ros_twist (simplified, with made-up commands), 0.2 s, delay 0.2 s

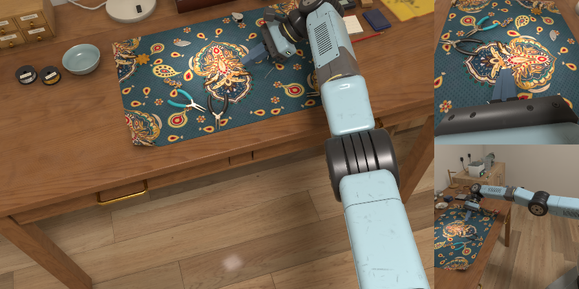R 784 -700 39, 63 48 -61, 71 -67 21, 0. Camera 383 13 873, 34 -45 -83, -86 -50 -8

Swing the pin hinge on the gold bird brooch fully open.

twist: {linear: {x: 0.004, y: -0.001, z: -0.003}, angular: {x: 0.01, y: 0.03, z: -0.07}}
gripper: {position: 0.000}
